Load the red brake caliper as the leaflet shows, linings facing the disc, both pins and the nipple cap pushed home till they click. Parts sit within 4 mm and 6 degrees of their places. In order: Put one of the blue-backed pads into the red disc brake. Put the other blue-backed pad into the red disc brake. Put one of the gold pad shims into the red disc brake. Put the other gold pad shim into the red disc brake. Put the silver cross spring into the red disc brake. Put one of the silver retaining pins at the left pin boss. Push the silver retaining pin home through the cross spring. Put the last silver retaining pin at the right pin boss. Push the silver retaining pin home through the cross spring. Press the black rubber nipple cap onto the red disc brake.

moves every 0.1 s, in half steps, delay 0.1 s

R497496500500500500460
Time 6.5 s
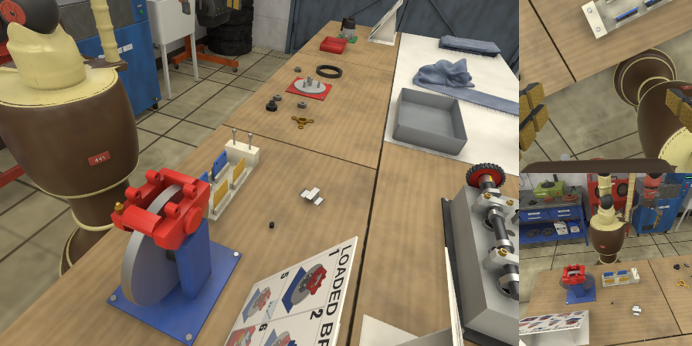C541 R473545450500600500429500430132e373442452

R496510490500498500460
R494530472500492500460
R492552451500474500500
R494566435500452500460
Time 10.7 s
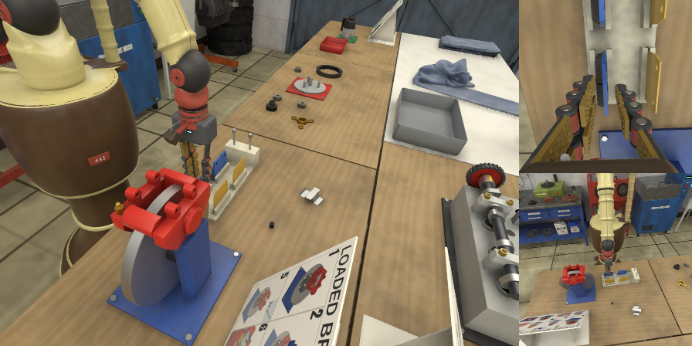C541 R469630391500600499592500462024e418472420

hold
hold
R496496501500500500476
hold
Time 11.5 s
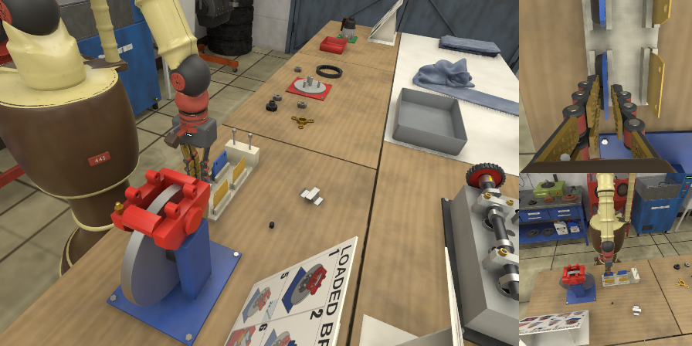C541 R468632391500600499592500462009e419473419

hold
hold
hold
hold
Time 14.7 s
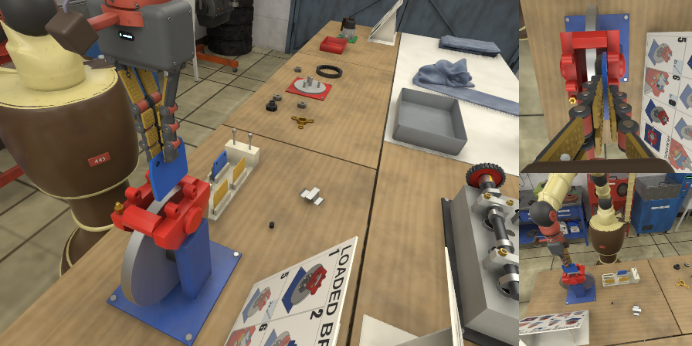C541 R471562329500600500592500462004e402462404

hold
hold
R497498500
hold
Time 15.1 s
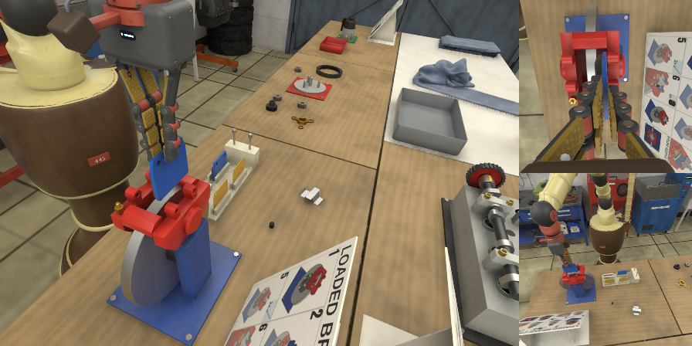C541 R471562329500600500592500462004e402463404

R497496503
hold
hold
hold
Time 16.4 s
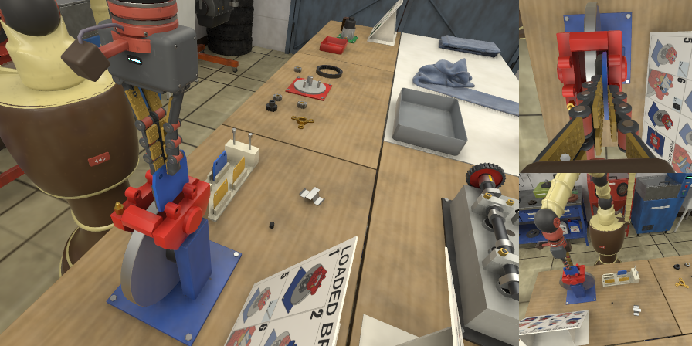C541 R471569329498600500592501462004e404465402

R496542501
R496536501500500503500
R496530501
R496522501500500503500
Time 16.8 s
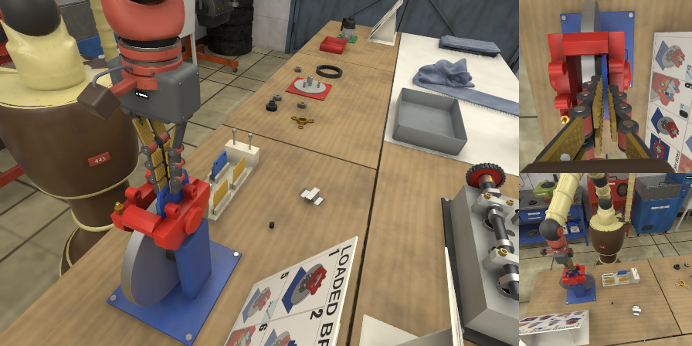C541 R471578329497600500592502462004e406467400

R496516501
R496508501501500501500
R496504501
hold
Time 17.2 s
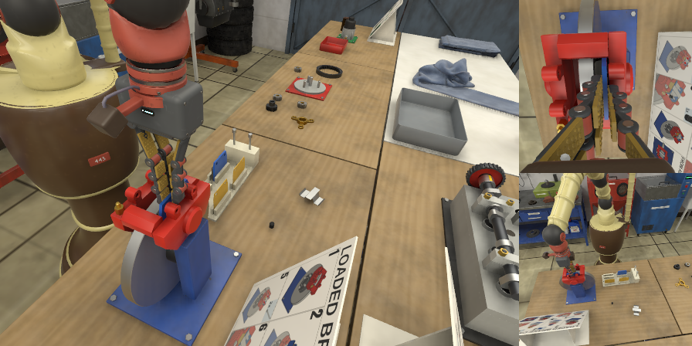C541 R471583329496600500592503462004e407469399

R494498500
hold
hold
R496500501501500501510
R496500501501500501509
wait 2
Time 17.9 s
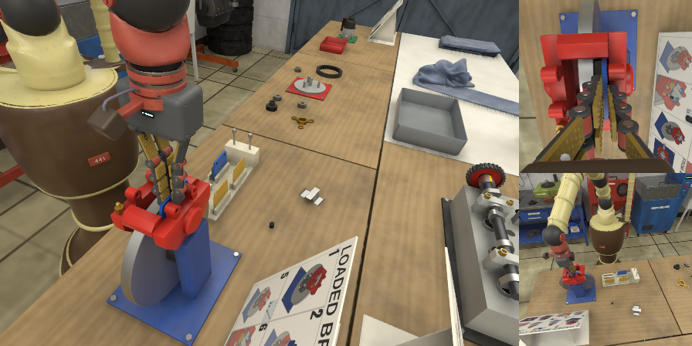C541 R471583329496600500592503462004e407469399

hold
R496498501500500500500
R497496500
hold
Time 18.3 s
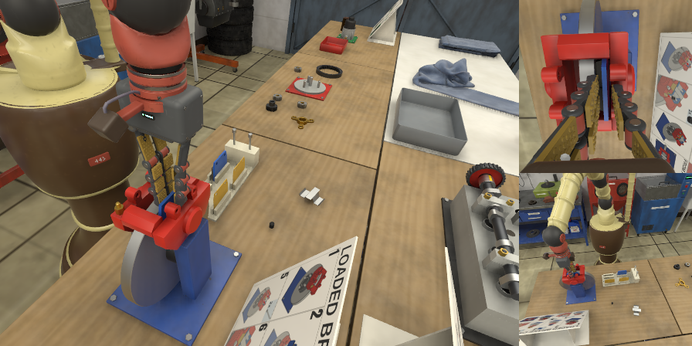C541 R471584329496600501592504462015e408470399

R497496500
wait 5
R496494501
hold
hold
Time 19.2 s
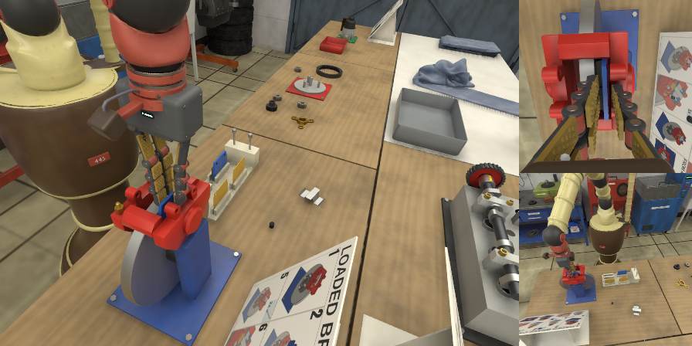C541 R471584329496600501592504462015e408470399

hold
R497478500500500500509
R497458503
R499452518
R499466541
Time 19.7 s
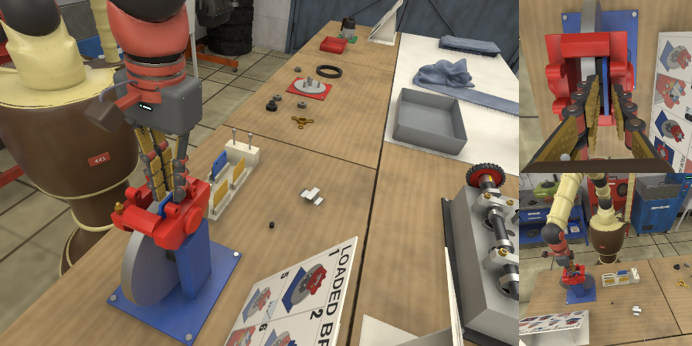C541 R471580329496600500592504462015e407468400

R503480571
R506494596
R507506610
R508514612500500497500
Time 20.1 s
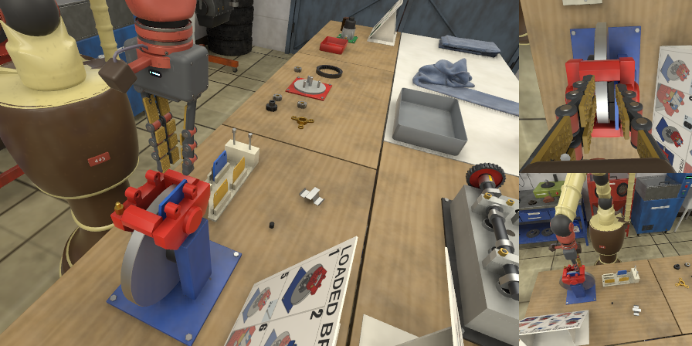C541 R472576342496600500592504462024e404462409

R507524610
R507530607
R505538606
R505542603501500499500
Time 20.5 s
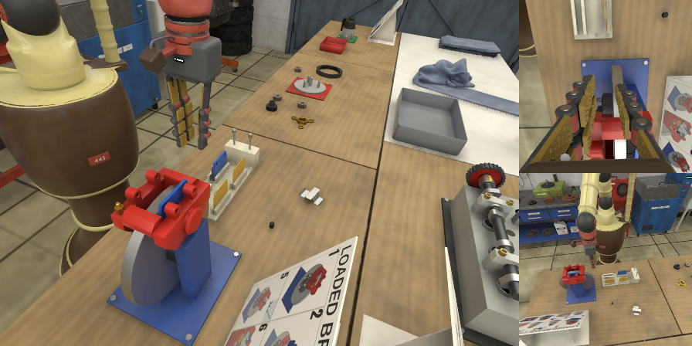C541 R474581366497600499592502462024e402458420

R505548600503500497500
R505552598
R505558595
R505564592500500497500
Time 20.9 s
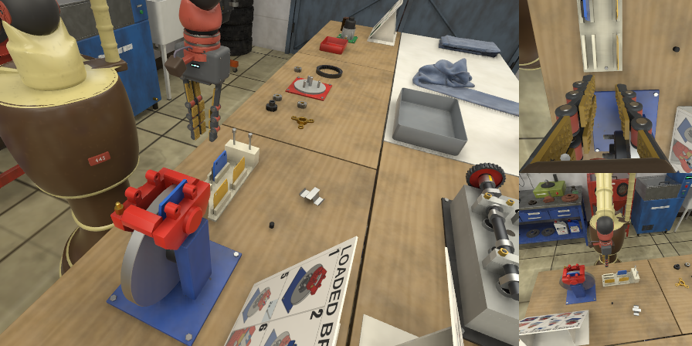C541 R476591387498600500592502462024e404458427

R505568586
R504574582
R503580574
R502584566
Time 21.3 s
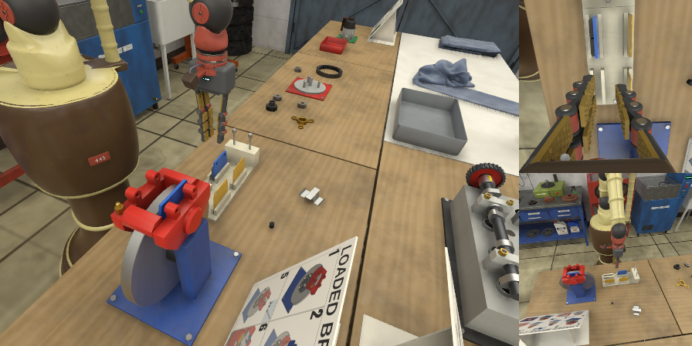C541 R478608407499600499592501462024e412463433

R502572549
R502554535
R500528517501500496500
R497508506
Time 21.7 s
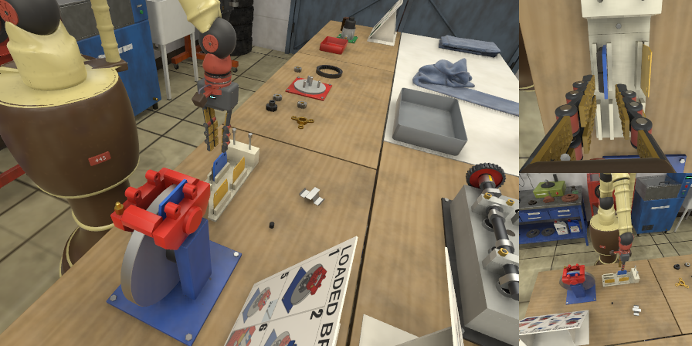C541 R479621416499600499592501462024e418468435

hold
hold
hold
hold
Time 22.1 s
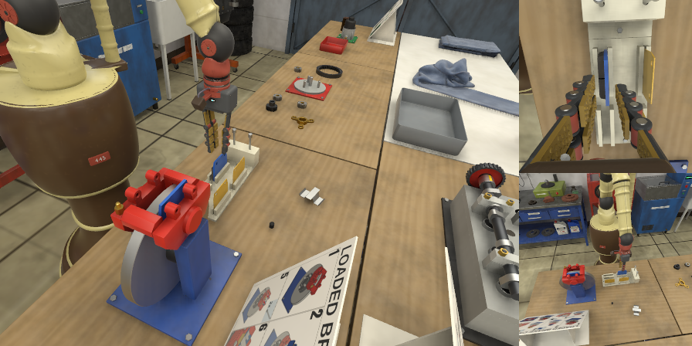C541 R479623417500600500592500462024e419468435

R499498499
R499498499
hold
hold
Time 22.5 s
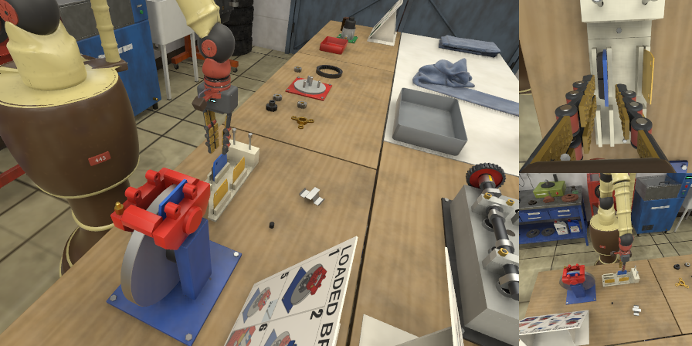C541 R479623417500600500592500462024e419469435

hold
R499512501
R499526501
R499534501
R500528500
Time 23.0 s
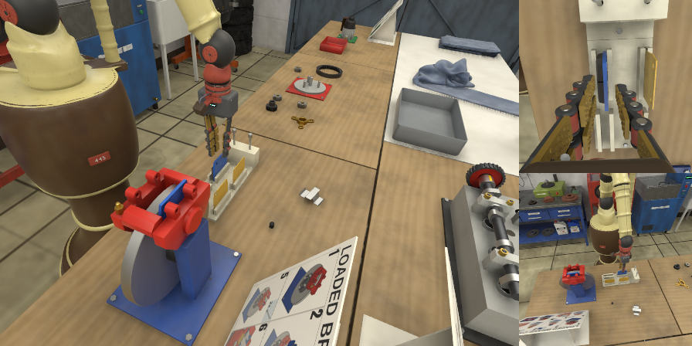C541 R479627417500600500592500462024e421470434

R497522500
R497514500
R497506500
hold
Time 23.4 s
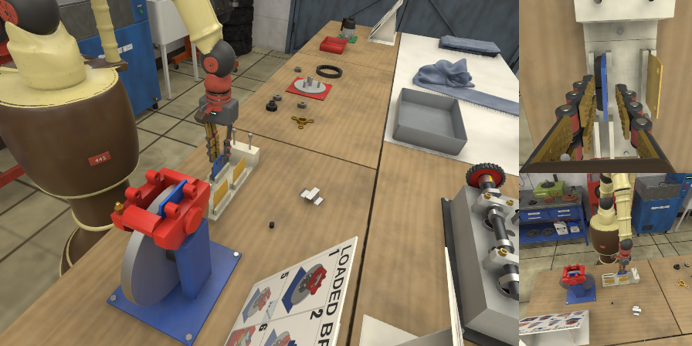C541 R480632417500600500592500462024e424474433

hold
R497496500500500500476
hold
hold
R497498500
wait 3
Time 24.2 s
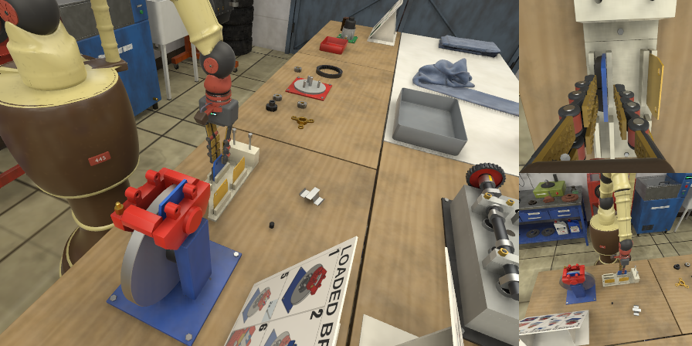C541 R479632417500600500592500462016e424474433

hold
hold
hold
hold
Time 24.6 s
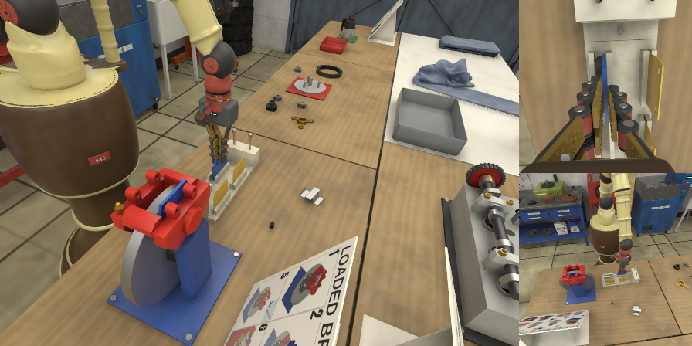C541 R479632417500600500592500462005e424474433

hold
hold
hold
R497472500
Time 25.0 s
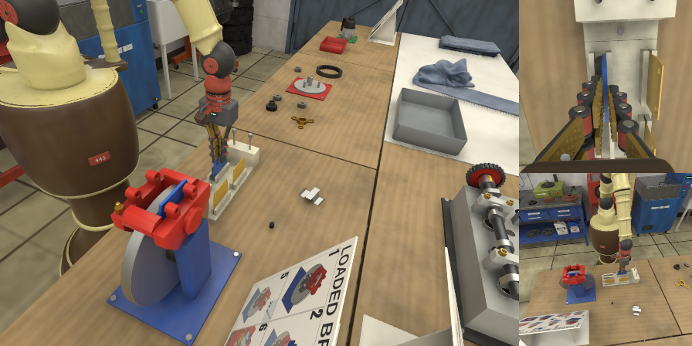C541 R479632417500600500592500462005e424474433

R497444497
R497418489500506500500
R493410479500518500500
R490402465500544500500
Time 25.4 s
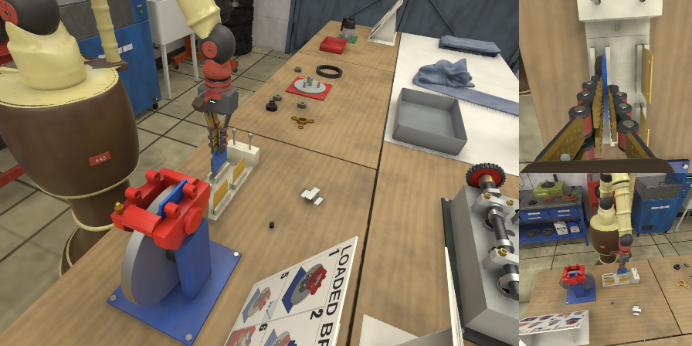C541 R479621416500600500591500459005e419469434

R488398455500568500500
R487402451500584500500
R487410451500592503500
R485416449500594503500
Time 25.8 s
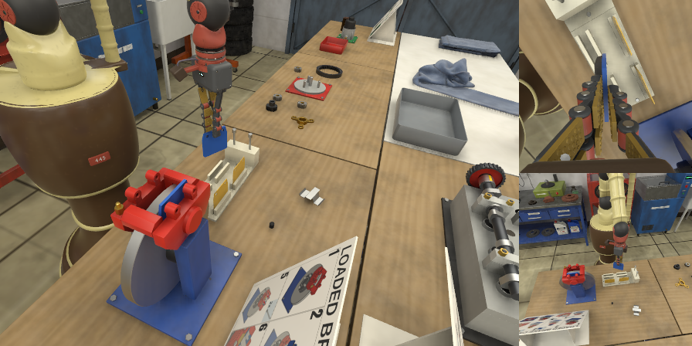C541 R477602407501600500561500420005e407459434

R487416448500596500500
R485418446500596500500
R484420442500596500500
R484424439499596501500
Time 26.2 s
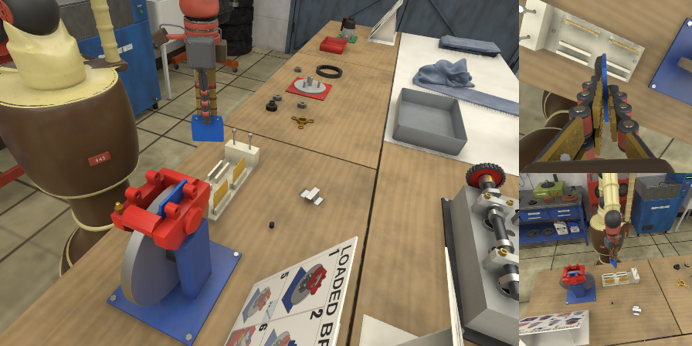C541 R474585396500600500496500400005e398454433

R484428436499596501500
R485430435499596501500
R482432432500594500500
R481436428500594500500
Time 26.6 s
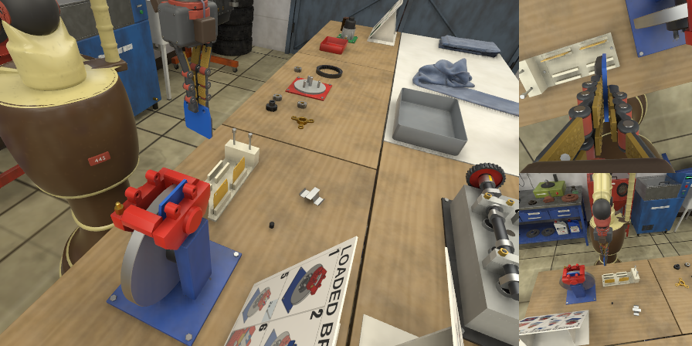C541 R471570381500600500427500431005e392451430

R480442424500596500500
R480450421499596501500
R478456417497594500500
R477466407497590500500
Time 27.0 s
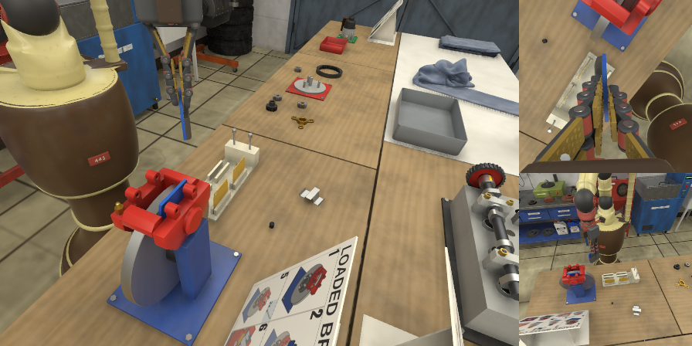C541 R468561366500600501401500485005e391450427

R474476398499580499500
R472496391500558500500
R472512394499534501500
R479522412497516500500
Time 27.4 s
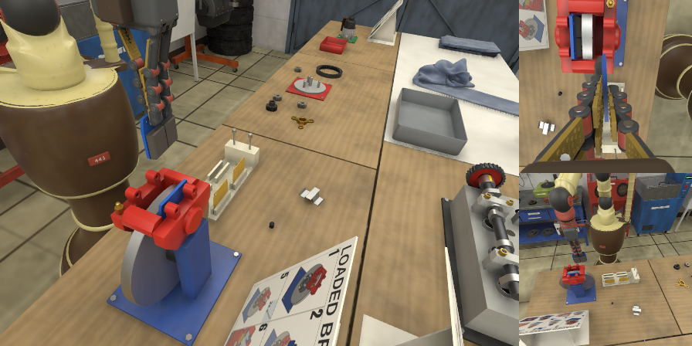C541 R463558345500600501406500534005e392453418

R484520439
R490510470
R494500492
hold
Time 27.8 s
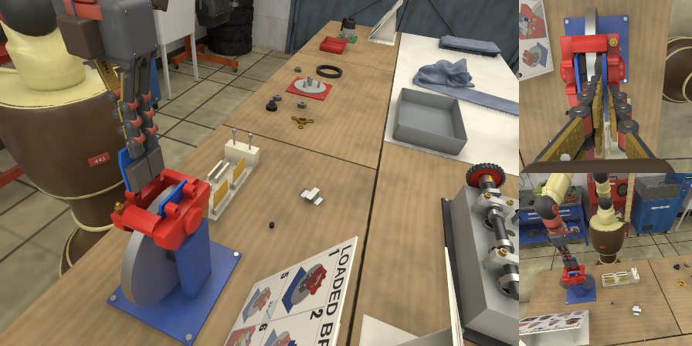C541 R460562333500600500408500539005e394457409

hold
hold
hold
R499502504
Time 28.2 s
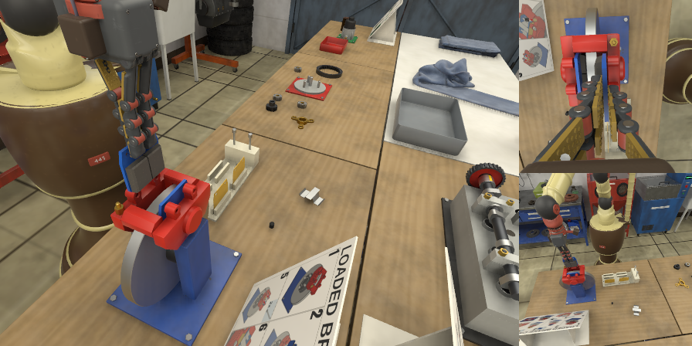C541 R460562334500600499408500538005e395457409

R499506507
R499510507
R497508503
R496512501
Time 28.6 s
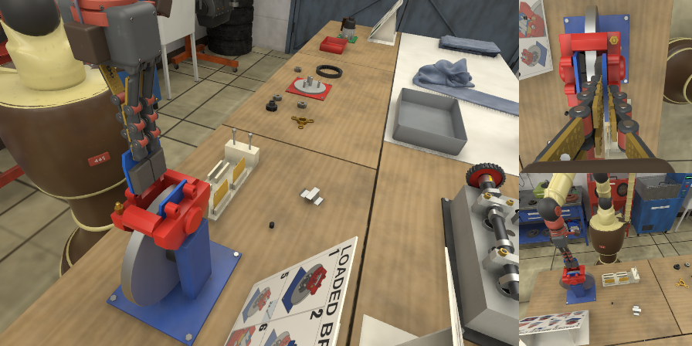C541 R461565335500600499408500538005e395457410

R497518500
R497528500
R497538500
R496542501499500499500
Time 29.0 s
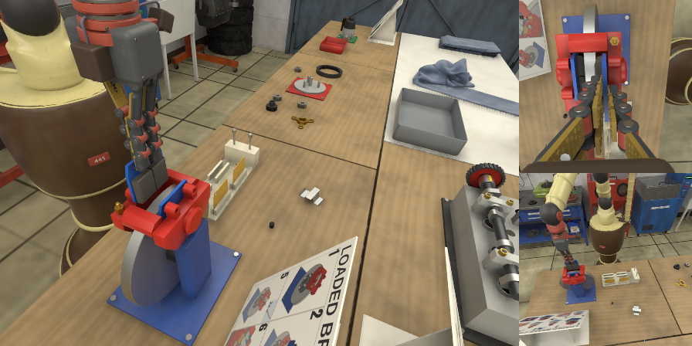C541 R461570334500600499408500538005e396459408

R497540503
R499534501
R499530501497500497500
R499524501
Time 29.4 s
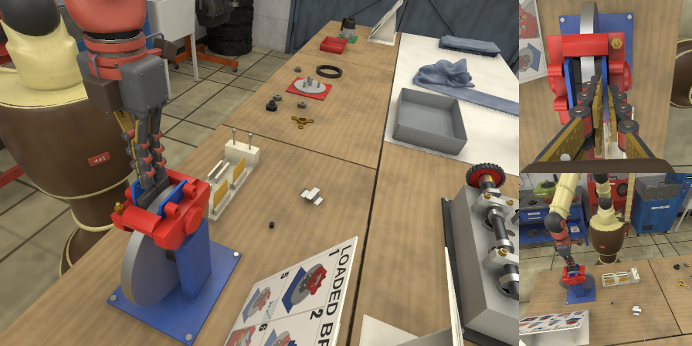C541 R461579334500600499408501538005e398461406

R499516501500500497500
R500508500
R500506500
hold
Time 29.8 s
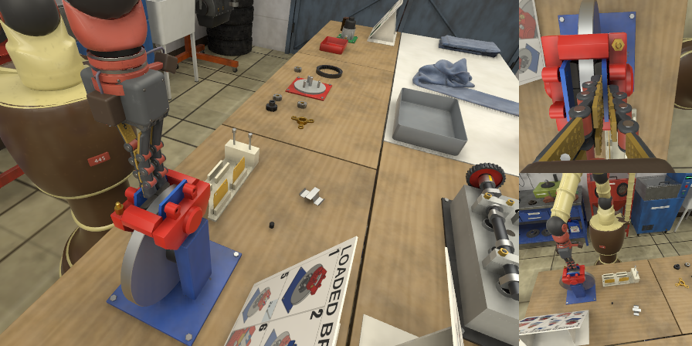C541 R461583334501600498408502538005e398462405

hold
hold
R499498501499500499510
R499498501499500499509
hold
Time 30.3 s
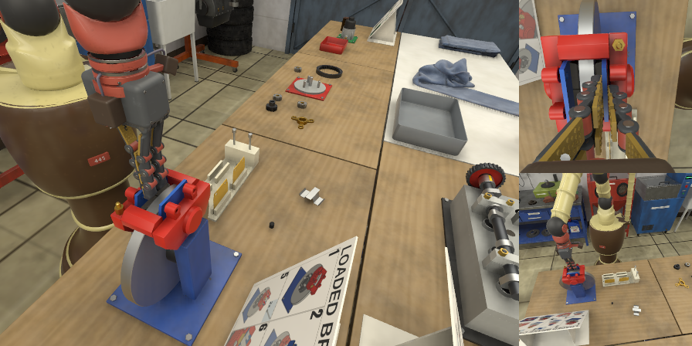C541 R461584334502600498408502539005e399463405

hold
R496498501
hold
hold
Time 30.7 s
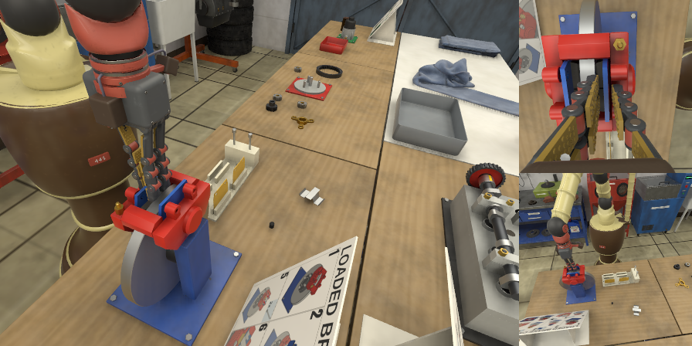C541 R461584334502600498408502538015e399463405

hold
hold
R499474501500500500505
R499452504
R506438520
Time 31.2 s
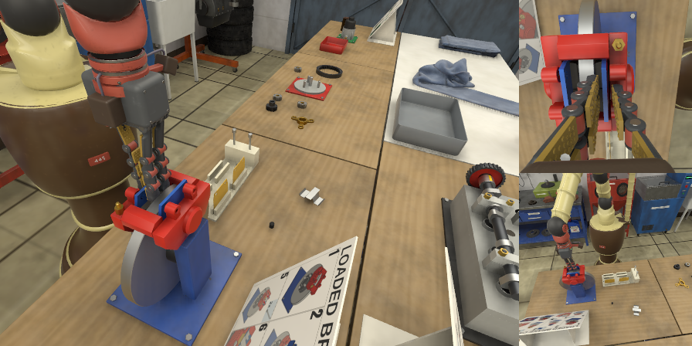C541 R461583334502600498408502538015e398462406

R513444541
R526458565
R535480582
R539512594501500501500
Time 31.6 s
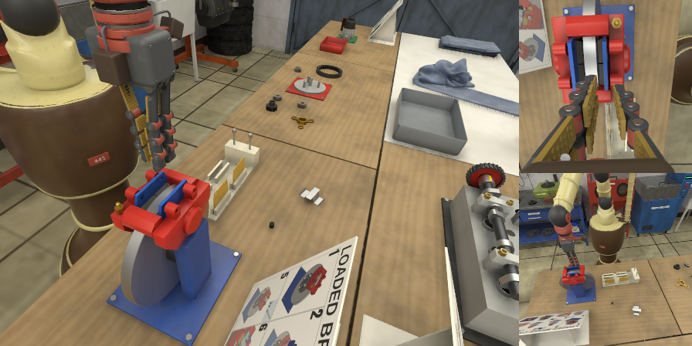C541 R464572342502600498408503538020e396457413

R539536594
R535562587504500501500
R532576579
R526586570
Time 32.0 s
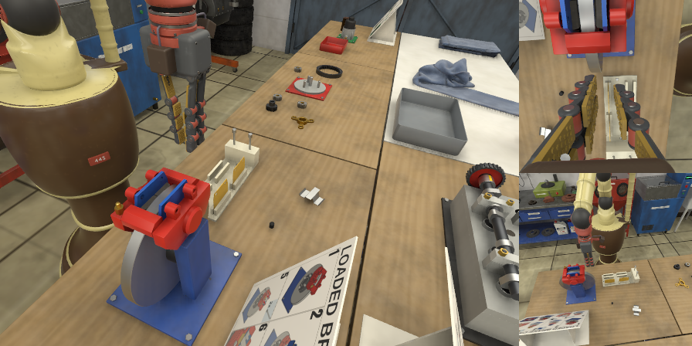C541 R473579361501600498408502539020e400457419

R525590563
R520596559503498500500
R520600554
R519602549
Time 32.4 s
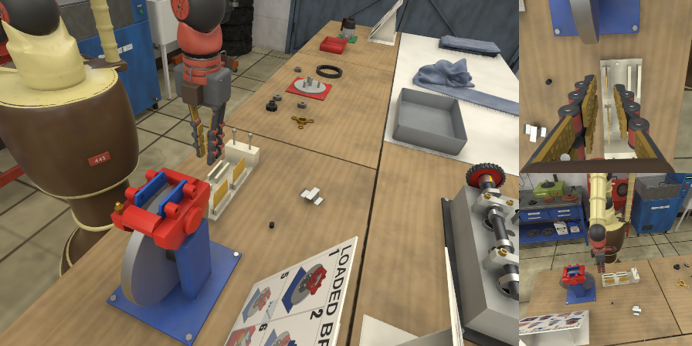C541 R479598375500600500408500538020e409463420

R516600544
R512584534
R509564525
R503532514
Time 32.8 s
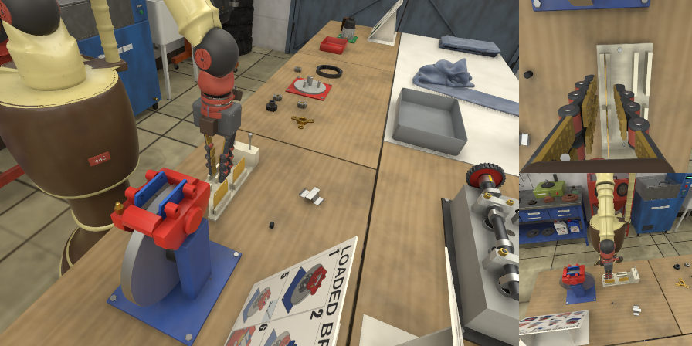C541 R483619384499600500407499538020e419472419

Re520508494
hold
R496498499
R499500499
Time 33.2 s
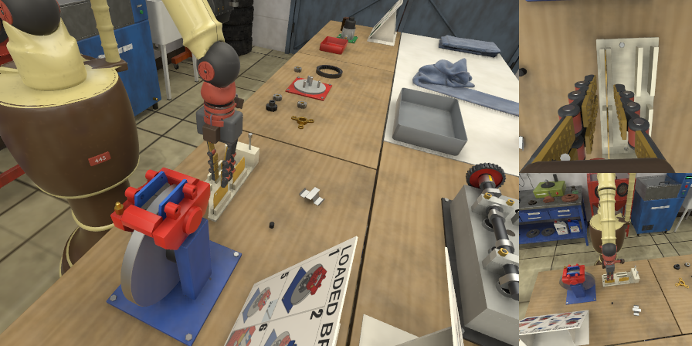C541 R483623386500600500407500538020e422474418

R497514500
R496526501501502499500
R494532503
R496524501
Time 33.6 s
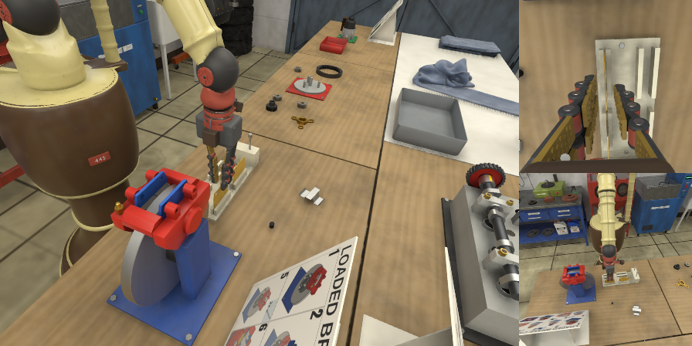C541 R483627386501600501408500539020e424477417

R496512501
hold
R497496500
R497496500500500500480
